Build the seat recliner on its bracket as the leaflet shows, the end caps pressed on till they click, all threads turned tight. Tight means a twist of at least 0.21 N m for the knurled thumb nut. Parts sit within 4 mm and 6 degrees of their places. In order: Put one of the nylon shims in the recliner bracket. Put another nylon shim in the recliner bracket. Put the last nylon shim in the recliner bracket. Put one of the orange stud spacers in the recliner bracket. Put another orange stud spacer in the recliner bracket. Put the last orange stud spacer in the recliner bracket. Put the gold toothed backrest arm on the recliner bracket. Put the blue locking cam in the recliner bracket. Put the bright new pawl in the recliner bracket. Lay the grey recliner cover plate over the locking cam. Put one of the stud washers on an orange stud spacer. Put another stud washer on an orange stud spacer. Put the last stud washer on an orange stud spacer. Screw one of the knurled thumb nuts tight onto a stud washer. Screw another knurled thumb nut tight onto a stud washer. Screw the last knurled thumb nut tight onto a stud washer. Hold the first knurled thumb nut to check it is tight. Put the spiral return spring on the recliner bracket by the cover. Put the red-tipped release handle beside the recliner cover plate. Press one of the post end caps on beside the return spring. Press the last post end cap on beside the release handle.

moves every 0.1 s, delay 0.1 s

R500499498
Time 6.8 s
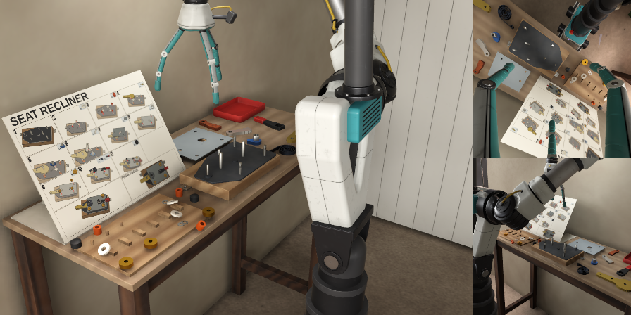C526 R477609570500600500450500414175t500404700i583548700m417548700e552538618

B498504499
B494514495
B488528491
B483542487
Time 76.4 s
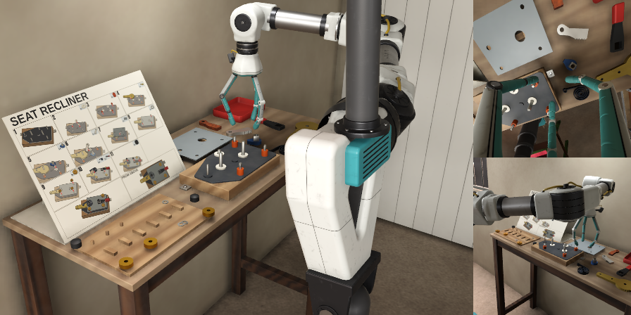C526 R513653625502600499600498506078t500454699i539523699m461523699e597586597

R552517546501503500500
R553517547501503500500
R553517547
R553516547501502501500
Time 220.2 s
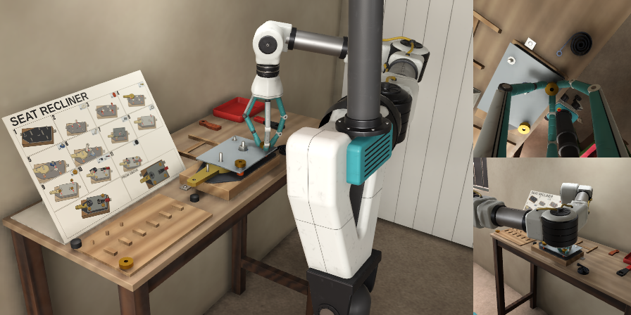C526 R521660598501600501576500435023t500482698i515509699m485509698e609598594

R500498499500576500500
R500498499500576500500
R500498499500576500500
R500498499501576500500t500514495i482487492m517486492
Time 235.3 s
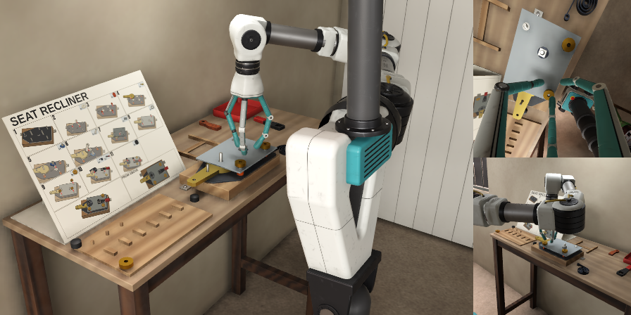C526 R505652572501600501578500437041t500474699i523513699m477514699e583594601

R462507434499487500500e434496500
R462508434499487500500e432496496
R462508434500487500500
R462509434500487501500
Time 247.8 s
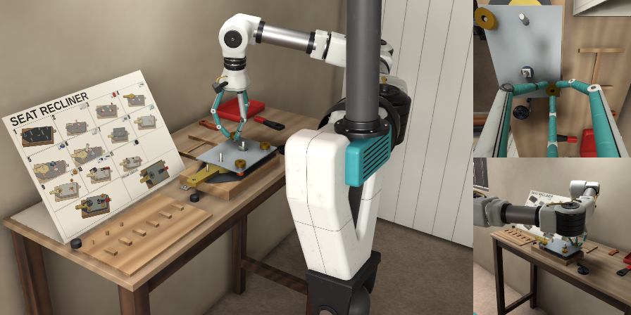C526 R499658611501600506476494597022t500485698i514508698m483512699e587598600

R499499501500575500500t499508497
R500499502501575500500t499508498
R500499502501575500500
R501499501501576500500t499509497i478498493m529484487
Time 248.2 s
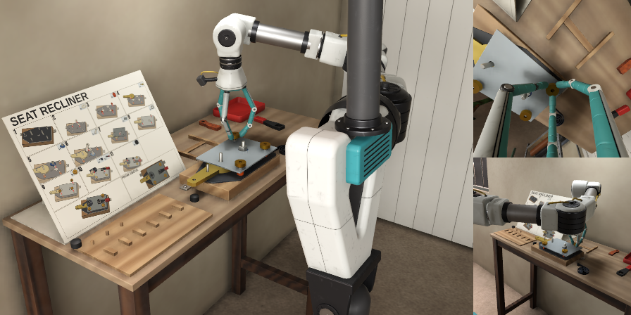C526 R499658612505600503555494583022t500484698i514508698m483511699e583598601

R502499501501576500500t499509497i478499493m528485488e500500500
R503499500501576500500t499508498i479499494m527486489
R503499500500575500500t499508498
R503499499500575500500t499509497m528485488
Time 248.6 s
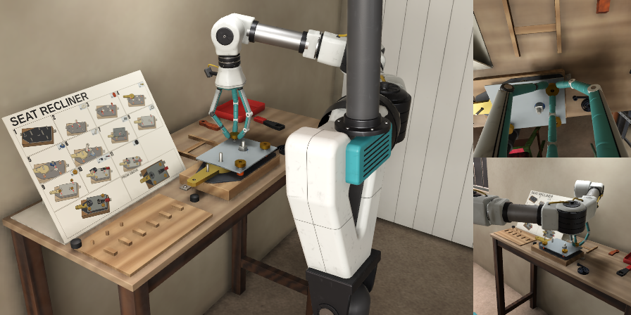C526 R499658613506600499599494515022t500484698i514508698m483511699e583598601

R503499499500575500500t499509497m527485489
R503499498500575500500t499508497i480500494m526486489
R503499497500575500500e510501499
R502499497500575501500t499509498i479500494m527485489
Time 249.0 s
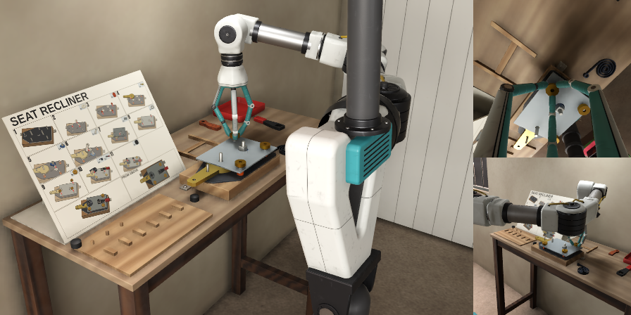C526 R500658613503600495578494438022t500484698i514508698m483511698e585599601

R502498496500575501500t499511497i477499493m532483486
R501499496500575501500t499511496i476498492
R500499496500576500500t499511496i477499492m529484487
R500499496500576500500t499510497i478499493m528484488
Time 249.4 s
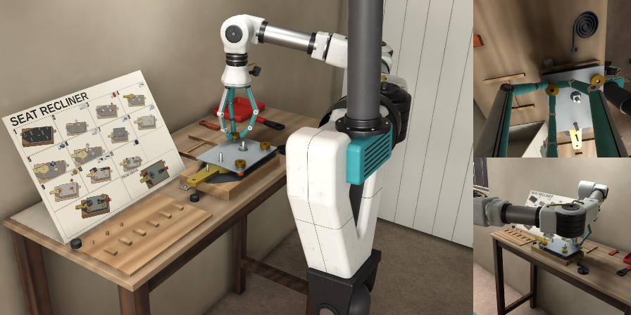C526 R501658613498600495507495400022t500484698i514508698m483511698e588599600

R499498496500575501500t499510497i477499492m529484487e511499498
R499498496500575501500t499511497i476499492m529483487e510498498
R498499497500575501500e507498499
R498499497500575501500
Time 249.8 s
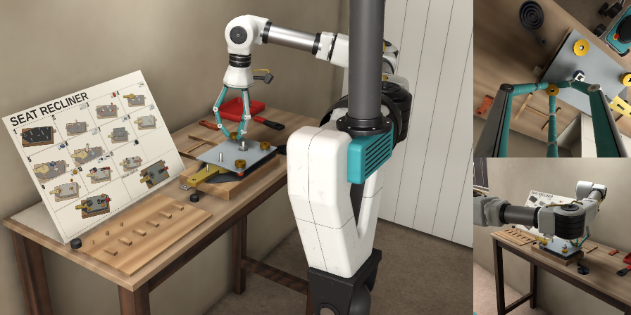C526 R501658612495600498431495428022t500484698i514508698m483511698e591599599

R497499498500575501500
R498498498501563501500
R498498499501541501500
hold
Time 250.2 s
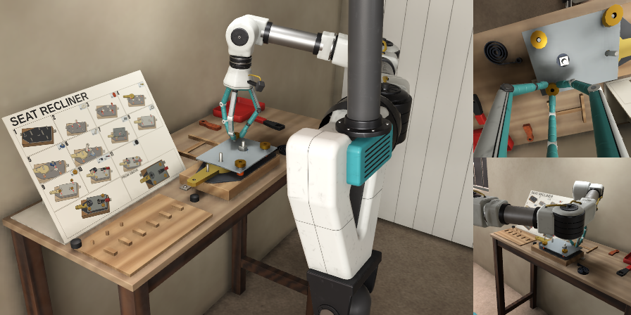C526 R500658612495600502401495489022t500484698i514508698m483510698e591599599

R498499500500508501500
hold
hold
hold
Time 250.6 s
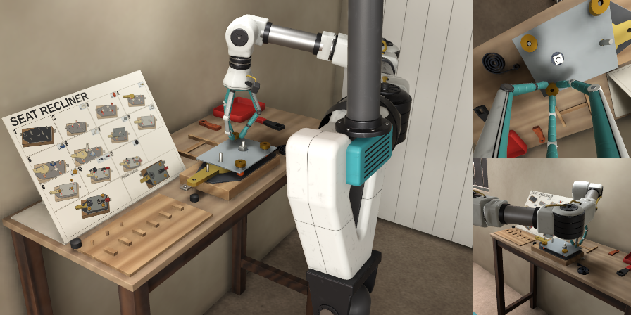C526 R500658611495600502400495497022t500484698i514508698m483510698e591599599

R499499501501499500500t499506499i488499497m515492495
R499499501501494500500t500501500i500500501m500500501
R499499501501474500500t500499500i501501500m499500500
R499499501500452500500t500499500m499501500
R499499501500436500500t500499499i500501499m498501499e499499500
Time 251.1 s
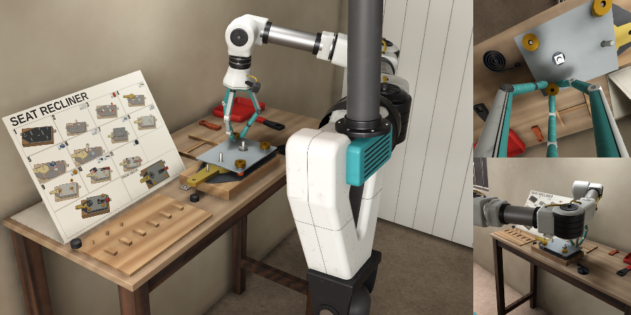C526 R500658612495600502401495483026t500481699i517509699m482510699e591599600

R499499500500428500500t500498500i501501500m498502500
R499498499500425500500t500498500m499501500
R500498499500424500500t500499500i500499499m501500500
R499498499500424500500
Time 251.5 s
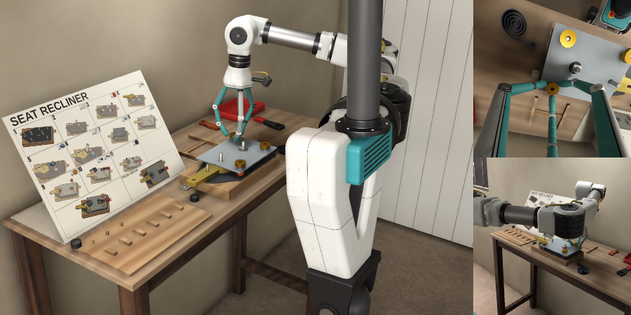C526 R500659612496600497441495419031t500479699i518511699m480512699e590599600

R499498499500424500500t500499500i501500500m500499500
R499498498500424500500e492499501
R499499498500424500500
R499499498500424500500t500499500i501501500m500501500
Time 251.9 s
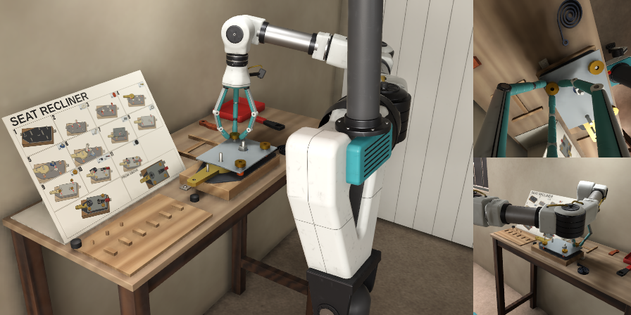C526 R500658612499600494521495402031t500478699i519510698m480511699e587599600

R500499498500424500500t500498501i501501501m499501501
R500498498500424500500i502501501
R500498498500424499500
R499498498500424499500t500499500e493497501
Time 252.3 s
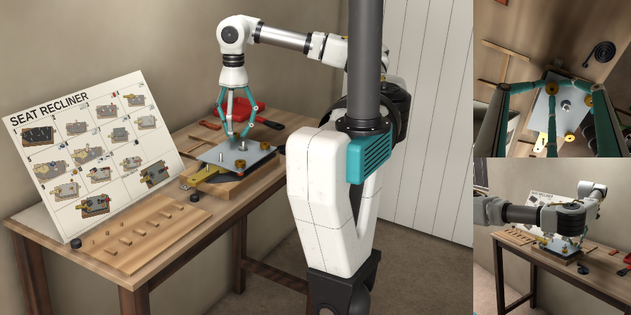C526 R500659612504600495586495450035t500476700i520512699m479512699e584599601

R499499498500424499500i501501500
R500498498500425500500
R501498497500425500500
R501498497500424500500
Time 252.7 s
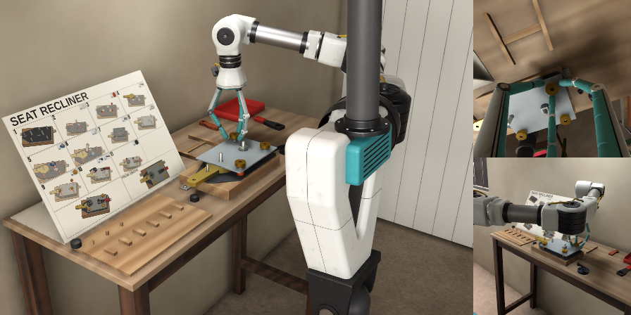C526 R500659612506600500595494530036t500476700i521512699m479512700e583598601

R501499498500424500500
R501499498500424499500e508498499
R501499498500424499500
R501498498500424500500
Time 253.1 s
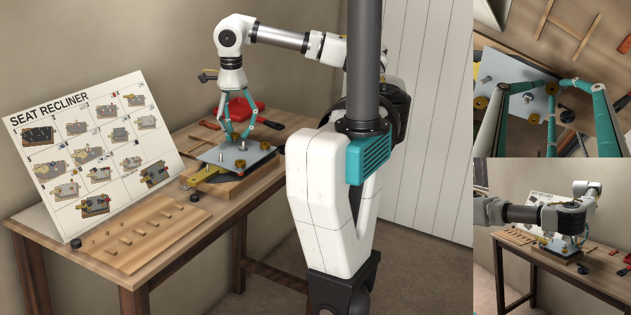C526 R500659612505600505542494591036t500476700i521512699m479512700e585598600

R501499498500424500500
R501499499500424500500
R501498499500424499500t500503500i498499500m502499500
R501498498500424499500t500505500i496498500m504498500
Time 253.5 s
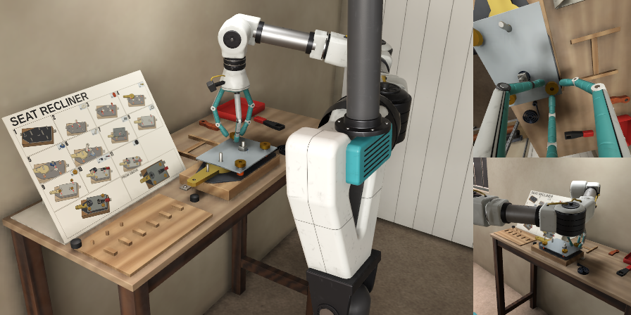C526 R500659612500600507461494592036t500476700i521512699m479512700e588598600

R501499499500429499500t500505500m504497500e511499498
R501499499500449500500t500503500i496498500m503498500
R501498499500475500500t500505498i495497498m505497498
R500499498500512500500t500512496i486492495m514492495
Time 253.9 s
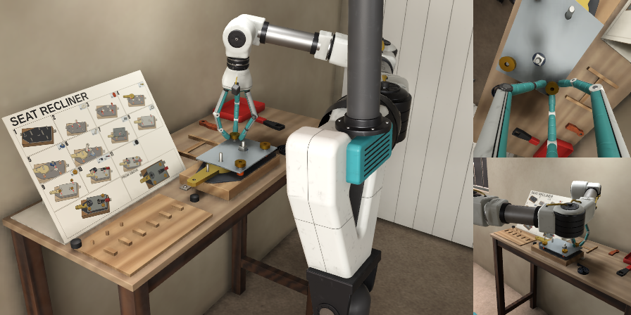C526 R500658612496600505411494545027t500480700i517511699m483509700e591598599

R499499498500542500500t500518493i478486490m523488490
R499498498500562500500t500518494i478486491m523487491
R499498498500571500500t500518494i477486490m523488490
R498498498501575501500i476486490
